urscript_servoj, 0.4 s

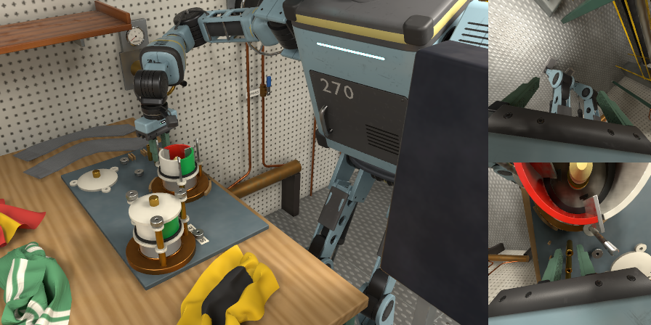R joints 72 80 -67 115 77 -79 -62, 385 -424 866, 0 0 -100, 99 14 0, 28. L joints -25 8 3 137 -156 84 -155, 153 221 708, 8 -29 -95, 37 -88 30, 110. Torso joints 449. Base. Camera 976 542 1487, -59 -63 -51, -72 69 -3
servoj([1.2582, 1.3911, -1.1622, 2.0144, 1.3485, -1.3805, -1.0883]) # right
rq_move(191) # right
servoj([-0.4432, 0.1365, 0.0483, 2.3839, -2.7211, 1.4614, -2.6986]) # left
rq_move(0) # left
set_torso([0.449])
set_base([0.000, 0.000, 0.0000])

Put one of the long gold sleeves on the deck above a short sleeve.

servoj([1.2485, 1.3864, -1.1671, 2.0079, 1.3399, -1.3682, -1.0890]) # right
rq_move(235) # right
